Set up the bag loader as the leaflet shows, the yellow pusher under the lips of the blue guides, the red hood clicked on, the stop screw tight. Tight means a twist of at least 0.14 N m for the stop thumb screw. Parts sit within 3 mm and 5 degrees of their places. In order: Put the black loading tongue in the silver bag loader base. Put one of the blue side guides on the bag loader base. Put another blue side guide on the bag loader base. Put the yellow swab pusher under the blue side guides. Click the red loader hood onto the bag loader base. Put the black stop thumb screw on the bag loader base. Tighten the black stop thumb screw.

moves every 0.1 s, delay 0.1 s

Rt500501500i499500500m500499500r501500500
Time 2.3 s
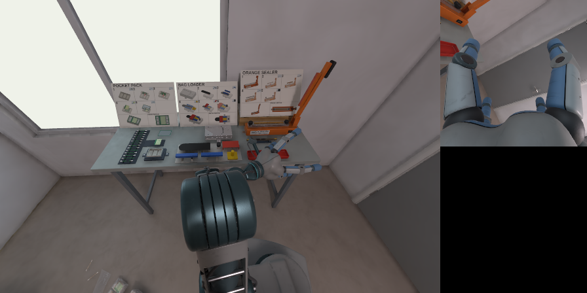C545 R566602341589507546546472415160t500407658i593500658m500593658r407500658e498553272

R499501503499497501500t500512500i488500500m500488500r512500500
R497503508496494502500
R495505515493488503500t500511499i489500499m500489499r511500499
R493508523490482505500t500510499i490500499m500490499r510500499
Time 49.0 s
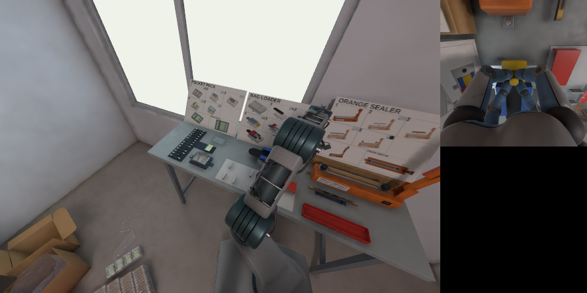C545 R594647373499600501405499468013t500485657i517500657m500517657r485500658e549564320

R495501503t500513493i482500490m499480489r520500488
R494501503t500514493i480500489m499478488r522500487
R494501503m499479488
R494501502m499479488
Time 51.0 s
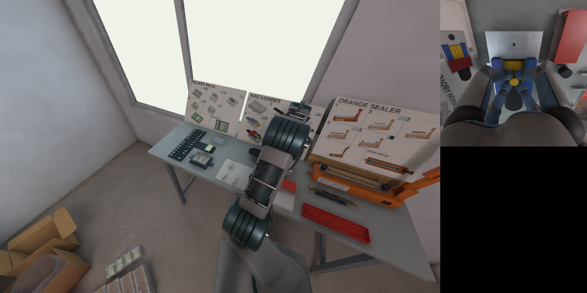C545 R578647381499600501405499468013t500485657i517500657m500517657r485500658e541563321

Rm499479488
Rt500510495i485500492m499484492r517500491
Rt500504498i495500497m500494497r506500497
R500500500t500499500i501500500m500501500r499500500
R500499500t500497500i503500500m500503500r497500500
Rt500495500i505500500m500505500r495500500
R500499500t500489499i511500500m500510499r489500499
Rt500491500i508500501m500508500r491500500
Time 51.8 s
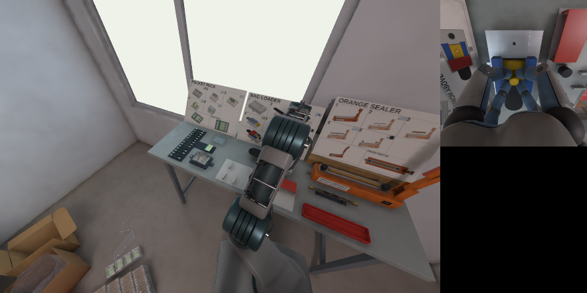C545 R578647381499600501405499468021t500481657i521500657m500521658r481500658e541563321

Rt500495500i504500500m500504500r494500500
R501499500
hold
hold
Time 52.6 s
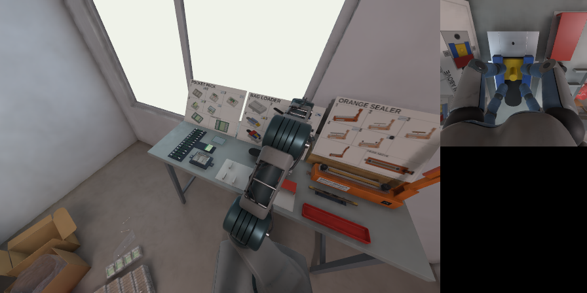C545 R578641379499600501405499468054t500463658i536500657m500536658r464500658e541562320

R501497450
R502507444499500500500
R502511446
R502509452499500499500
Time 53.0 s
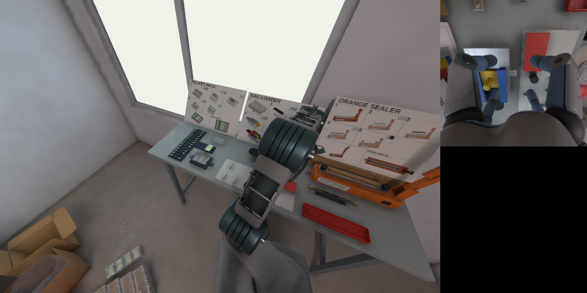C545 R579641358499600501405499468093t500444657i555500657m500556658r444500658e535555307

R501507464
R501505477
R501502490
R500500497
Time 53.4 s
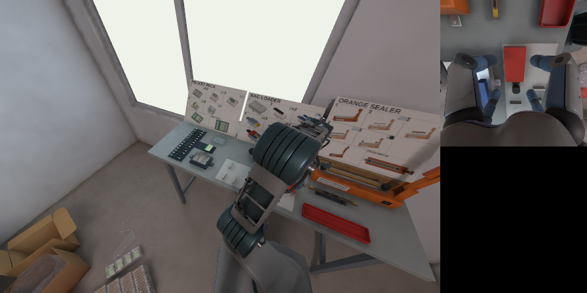C545 R579644345500600501405500468093t500444657i556500657m500556658r444500658e531552298

hold
hold
R500505500
R500511500
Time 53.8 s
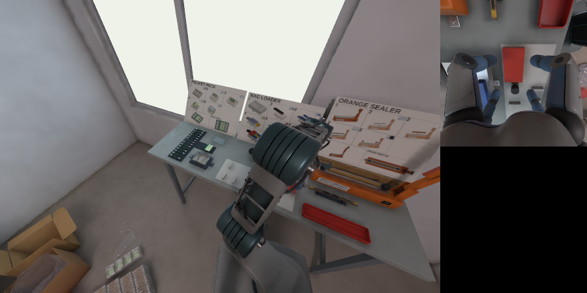C545 R579644344500600500405500468093t500444657i556500657m500556658r444500658e530552298

R500516500e504505503
R501519500e505506504
R500519499e505506504
R500517500
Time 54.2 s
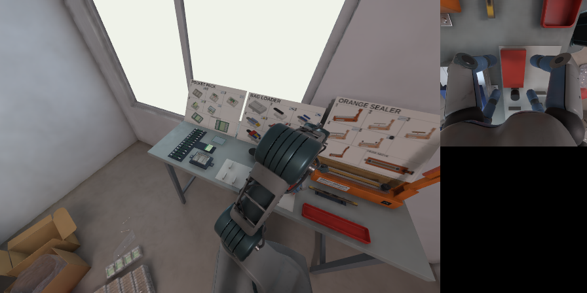C545 R579651344500600500405500468093t500444657i556500657m500556658r444500658e532554299

R500513500
R500510500
hold
hold
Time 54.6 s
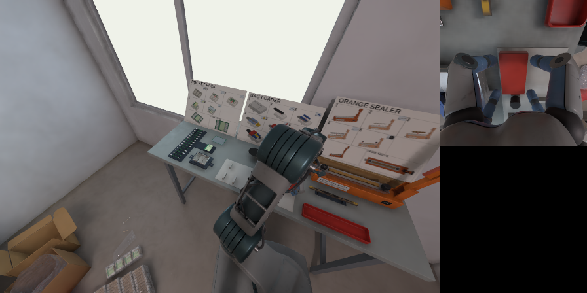C545 R579657344500600500405500468093t500444657i556500657m500556658r444500658e534555301

hold
Rt500505500i495500500m500495500r505500500
hold
Rt500505500m500495500
Rt500505500i495500500m500495500r505500500
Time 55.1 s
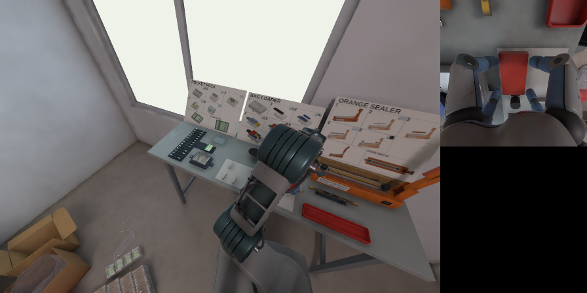C545 R579657344500600500405500468085t500448657i552500657m500552658r448500658e534555301

Rt500505500i495500500m500495500r505500500
Rt500505500m500495500r506500500
Rt500505500i495500500m500495500r506500500
Rt500501500i498500500m500497499r503500499
Rt500505499i492500499m500491498r509500498
Rt500507498i490500498m500489497r511500497
R500501500i489500498m500489498r511500498
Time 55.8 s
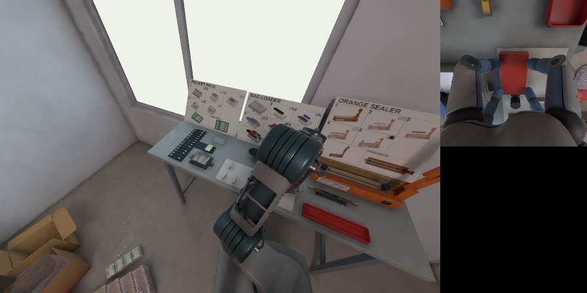C545 R579656344500600500405500468072t500455657i546500657m500545657r455500657e534555301

Rt500507499i489500498m500490498r511500498
Rt500507499i489500498m500488498r512500498
Rt500508498i487500497m500487497r513500497
Rt500509498i486500497m500486497r514500496
R500496500i485500496m500485496r516500496
R500486500t500510498i484500496m500484496
R500471501
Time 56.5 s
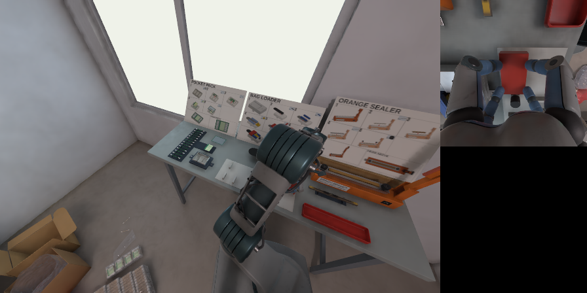C545 R579655344500600500405500468067t500457657i543500657m500543657r457500657e534555301

R499458502
R497458508500507500500
R493469517500521500500
R489482526499532501500
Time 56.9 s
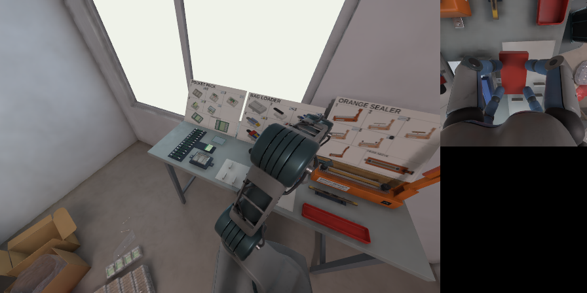C545 R578639347501600501403501476067t500457657i543500657m500543657r457500657e529552298

R487492531499538501500
R486497534500541500500
R485497535501541500500
R485497535501541500500
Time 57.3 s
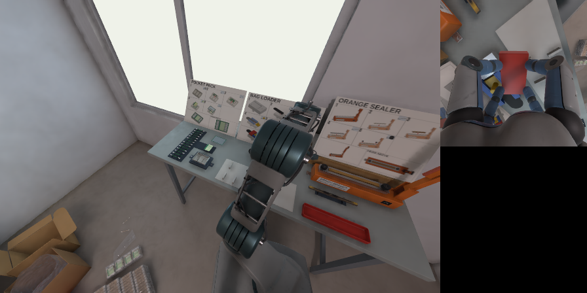C545 R572635360501600500405501532067t500457657i543500657m500543657r457500657e530554303

R486498535500541500500
R486498534500541500500
R486499533501540500500e501513521
R490503530501534500500
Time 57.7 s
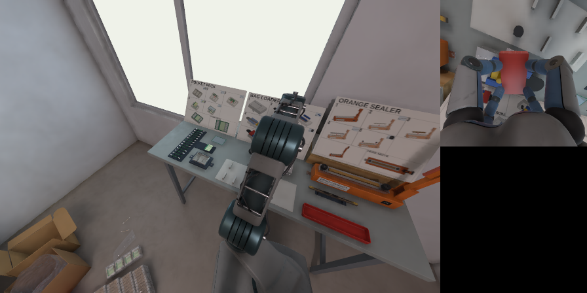C545 R566634375501600499441501581067t500457657i543500657m500543657r457500657e531557312

R495510526501523501500
R500515521501512501500
R504516515501505500500
R503512508
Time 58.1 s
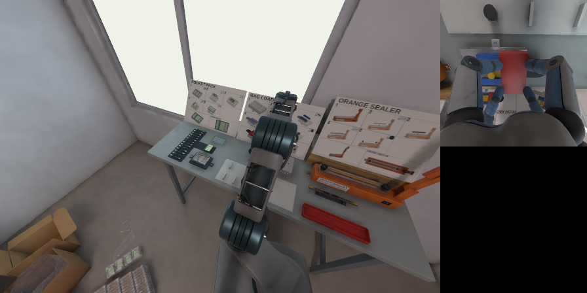C545 R564639385500600499468501595067t500457657i543500657m500543657r457500657e533562320

R502506503
R501501500
hold
hold
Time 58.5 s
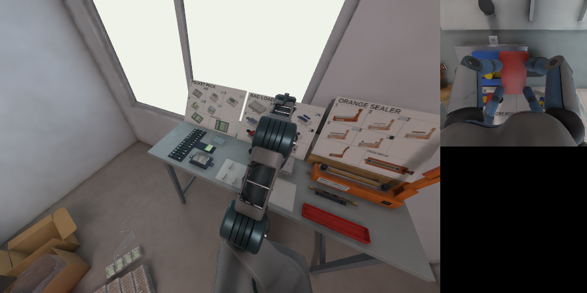C545 R565641387500600500468500595067t500457657i543500657m500543657r457500657e534564323

R500501500
R500503500
R500505500
R500506500
R500505500
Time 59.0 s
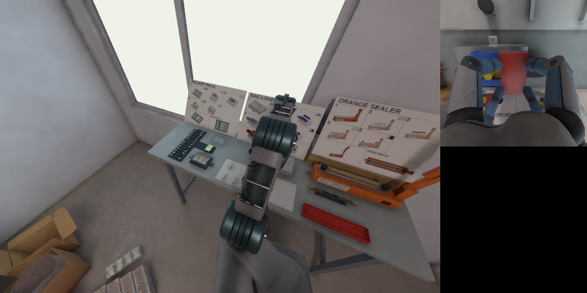C545 R565642387500600500468500595067t500457657i543500657m500543657r457500657e534564323

R500505500
R500506500
R500506500
R500506500
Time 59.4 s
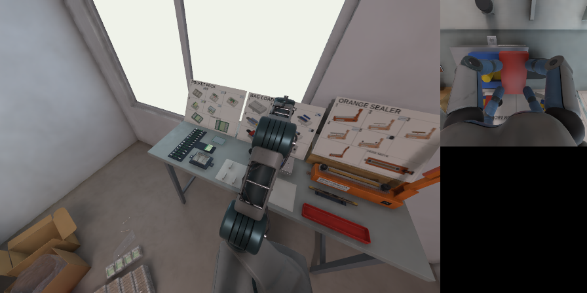C545 R565645387500600500468500595067t500457657i543500657m500543657r457500657e534565323

R500505500
R500505500
R500503500
R500502500500499500500
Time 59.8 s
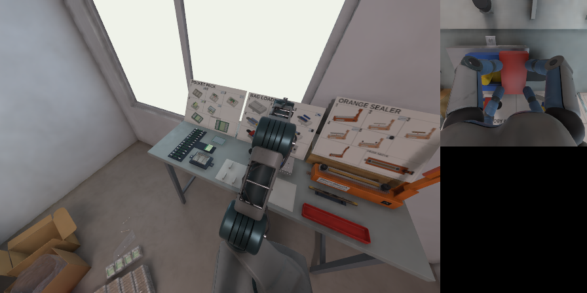C545 R565647387500600500468500595067t500457657i543500657m500543657r457500657e535565324

hold
hold
R500503500
R500505500
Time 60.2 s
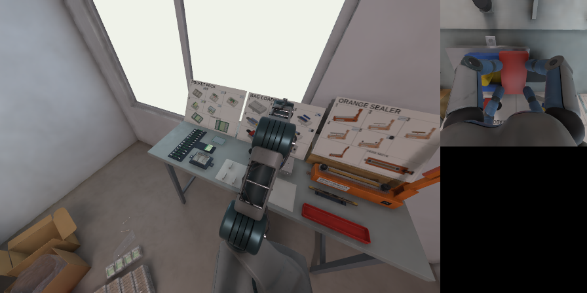C545 R565648387500600500468500595067t500457657i543500657m500543657r457500657e535565324

R500507500
R500509500
R500511500
R500512500
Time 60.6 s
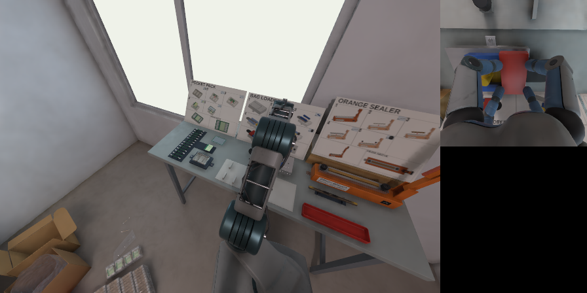C545 R565648388501600501467500595067t500457657i543500657m500543657r457500657e535565324

R500512501
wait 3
R500509501
R500505501
R500502501
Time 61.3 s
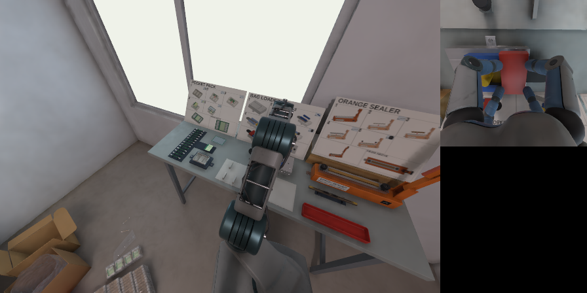C545 R565648388501600501467499595067t500458657i543500657m500543657r457500657e535565324

R500499501
hold
hold
R500498501
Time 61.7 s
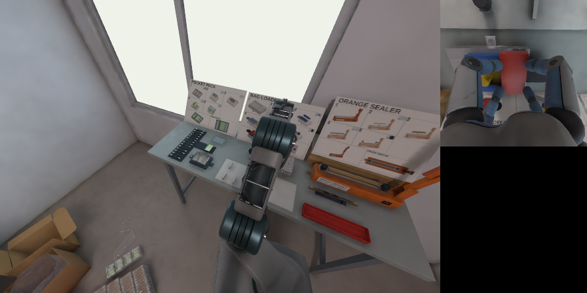C545 R565648387501600501467500595067t500458657i543500657m500543657r457500657e534565323

Rt500505498i490500497m500490497r510500497
R500497501t500497500i500500499m500500499r500500499
Rt500492500i507500500m500507500r492500500
Rt500491501i509500501m500509501r491500501
R500499499r491500501
R501499499i504500500r496500500
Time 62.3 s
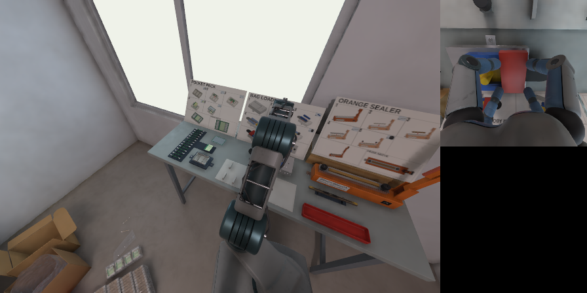C545 R565647387501600500467500595077t500451657i548500657m500548657r452500657e535565324

Ri501500500m500501500
hold
hold
R500494500500494500500t500512500i488500500m500488500r512500500
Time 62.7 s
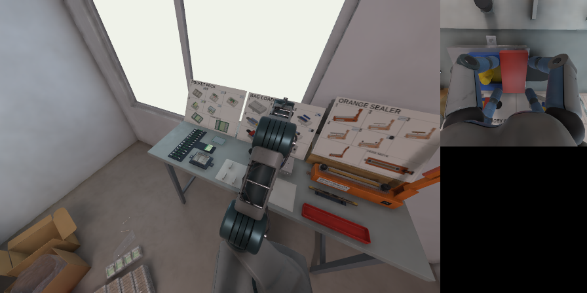C545 R565647387500600500467500595084t500448658i552500657m500551658r448500657e535565323

R499487499500486500500
R497483493500477500500t500513500i488500500m500488500r512500500
R494483486500470500500t500513500i488500500m500488500r512500500
R490488476500465500500t500506500i488500500m500489500r512500500
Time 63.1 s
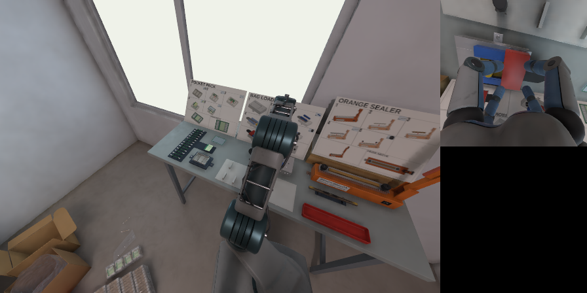C545 R564641385500600500445500583059t500462658i540500658m500540658r460500657e534563322

R487494469499463500500t500506500i495500500m500495500r505500500
R487498465499462500500t500503500i495500500m500495500r505500500e483489471
R490501463499461500500t500505499i496500499m500496499r503500499e484491471
R495503463499461500500t500502500i498500500m500498500r503500500
